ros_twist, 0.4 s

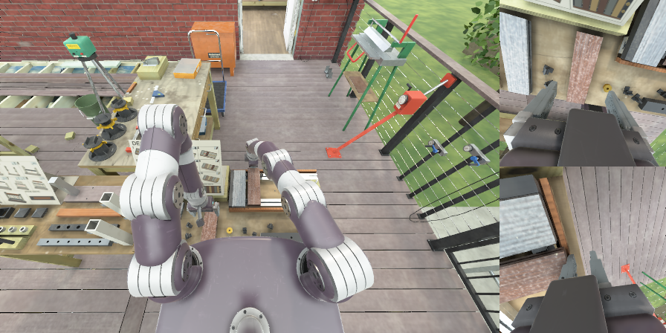R 628 -19 68, 23 0 -97, 97 0 23, 28. L 309 196 142, 0 0 -100, 2 -100 0, 94. Base. Head 0 55. Camera 17 1 923, 57 0 -82, 0 -100 0

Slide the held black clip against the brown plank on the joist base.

right_twist: {linear: {x: -0.015, y: 0.000, z: 0.000}, angular: {x: 0.00, y: 0.00, z: 0.00}}
right_gripper: {position: 0.028}
left_twist: {linear: {x: -0.001, y: 0.000, z: 0.000}, angular: {x: 0.00, y: 0.00, z: 0.00}}
left_gripper: {position: 0.094}
cmd_vel: {linear: {x: 0.000, y: 0.000}, angular: {z: 0.000}}
head: {pan: 0.00, tilt: 0.00}
